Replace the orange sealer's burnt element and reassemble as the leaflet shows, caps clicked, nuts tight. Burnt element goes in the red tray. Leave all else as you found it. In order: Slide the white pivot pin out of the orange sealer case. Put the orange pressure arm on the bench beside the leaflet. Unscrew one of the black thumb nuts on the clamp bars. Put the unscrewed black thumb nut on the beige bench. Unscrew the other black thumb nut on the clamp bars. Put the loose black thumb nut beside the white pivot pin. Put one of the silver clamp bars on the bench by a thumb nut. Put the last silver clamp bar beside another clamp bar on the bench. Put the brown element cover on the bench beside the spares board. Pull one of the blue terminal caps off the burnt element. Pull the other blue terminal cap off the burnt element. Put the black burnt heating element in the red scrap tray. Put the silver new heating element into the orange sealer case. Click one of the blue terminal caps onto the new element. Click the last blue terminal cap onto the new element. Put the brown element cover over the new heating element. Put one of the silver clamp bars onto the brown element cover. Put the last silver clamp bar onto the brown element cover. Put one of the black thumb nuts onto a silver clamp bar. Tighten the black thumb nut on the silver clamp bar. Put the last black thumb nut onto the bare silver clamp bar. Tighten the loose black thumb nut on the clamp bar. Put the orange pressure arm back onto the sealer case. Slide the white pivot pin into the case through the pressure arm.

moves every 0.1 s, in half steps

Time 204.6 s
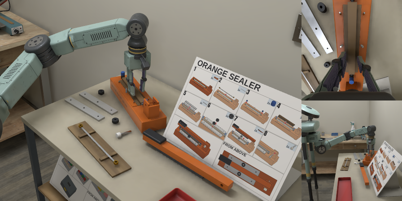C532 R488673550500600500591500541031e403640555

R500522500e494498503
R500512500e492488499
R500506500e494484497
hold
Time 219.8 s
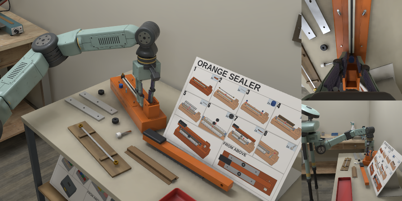C532 R497673532500600500591500541026e411636549

hold
hold
hold
hold
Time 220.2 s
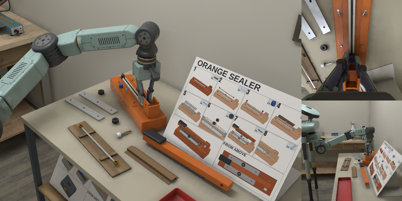C532 R496673532500600500591500541014e411636549

hold
hold
hold
R500498500
R500494500
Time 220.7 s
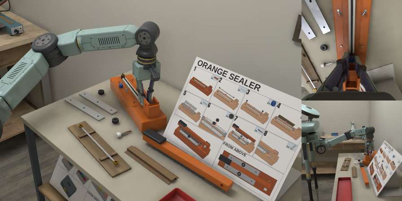C532 R496673532500600500591500541014e411636549

R500490500
R500484500
R500488500
R500490500
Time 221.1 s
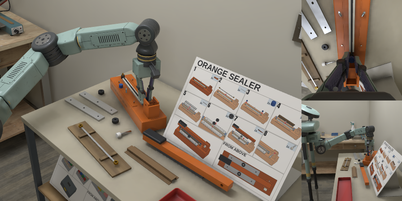C532 R496670532500600500591500541014e411635548

R500490500
R500492500
hold
hold
hold
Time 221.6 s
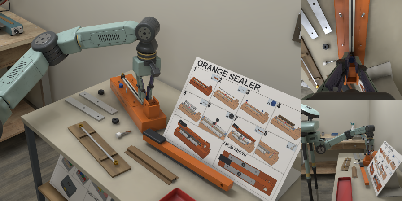C532 R496669532500600500591500541014e411634548

R492490505
R483482514
R467492529
R452508541
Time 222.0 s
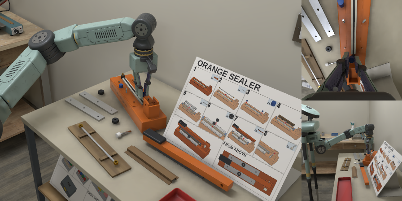C532 R492667535500600500591500541014e407633550

R448518545
R452520543
R467524529
R480528518
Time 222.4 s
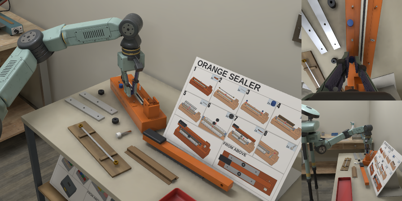C532 R482671544501600500591500541014e396636555

R491526509
R498520502
R500512500
R500506500500500500510
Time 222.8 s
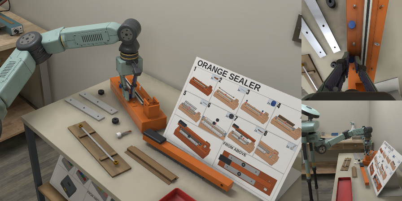C532 R481676545500600500591500541014e395638557

R500502500500500500509
R500500500
hold
hold
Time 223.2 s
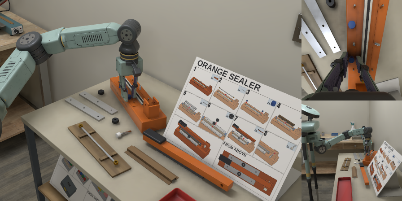C532 R481676545500600500591500541023e395639557

hold
R500480502
R499460506
R493460529
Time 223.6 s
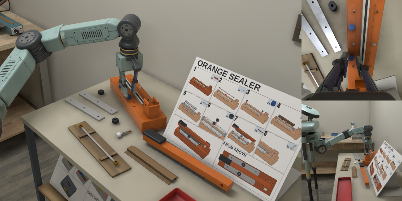C532 R481671546500600500591500540023e395637556

R489470557
R484484582
R481496594
R481504596
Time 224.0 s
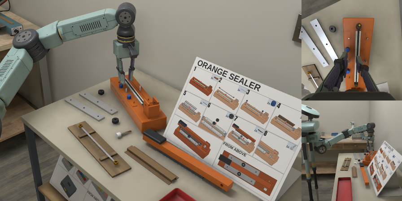C532 R478668562500600499591500541023e392636557

R483504594
R484504586
R486504568
R491502549
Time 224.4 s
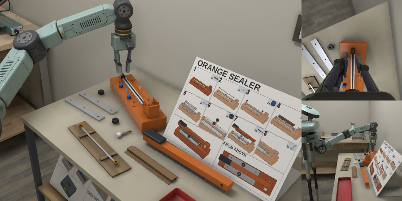C532 R474668582500600499591500541023e392637557

R493500531
R497500514
hold
hold
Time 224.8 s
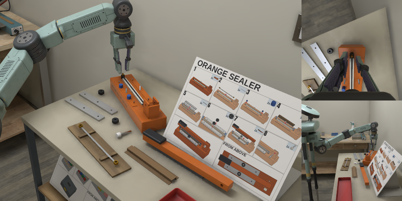C532 R473668585500600500591500540023e392638557

R500500500
R500502500
R500514500
R500528500
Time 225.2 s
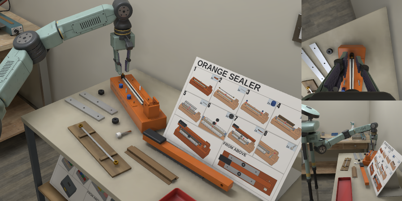C532 R473671585500600500591500541023e392638557

R500530500
R502522500
R502512500
hold
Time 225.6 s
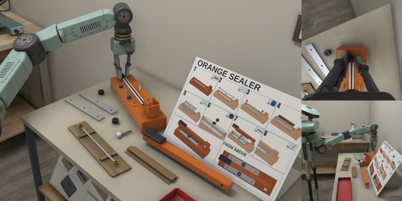C532 R473675585500600500591500541023e391641559

R500502498
R500500498500500500477
R500500500
hold
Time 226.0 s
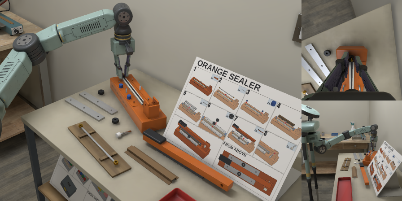C532 R473675585500600500591500541014e391641559

hold
hold
hold
hold
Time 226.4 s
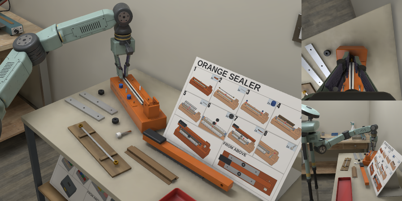C532 R473675585500600500591500541013e391641559

hold
hold
R500498500496500496500
R500494500491500495500
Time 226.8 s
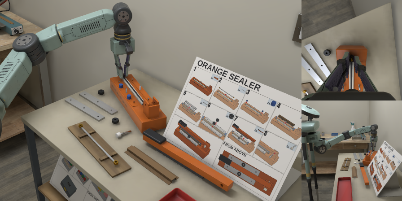C532 R473675584501600499591500541012e391641559

R498490502489500495500
R498488502487500495500
R500484500
R500480500496500498500
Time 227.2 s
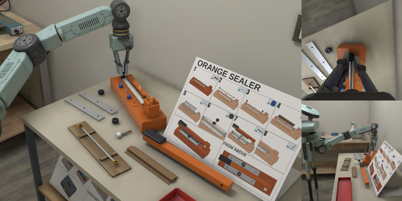C532 R473672585504600491591500541012e391641559

R500476500
R500478500
R500488500
hold
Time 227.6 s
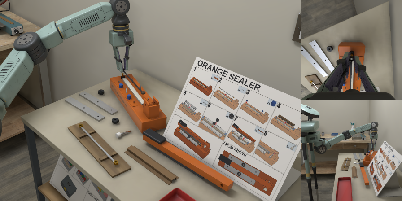C532 R473668585505599490591500541012e392639558

hold
hold
hold
R502478496
R503456488
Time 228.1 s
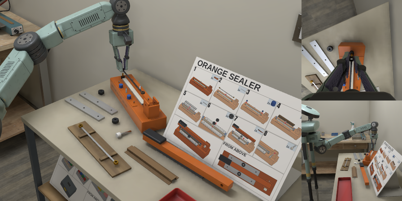C532 R473666585505599490591500541012e393638557

R509440465502498500500
R517438442502496502500
R522452420500494502500
R525472405500492502500
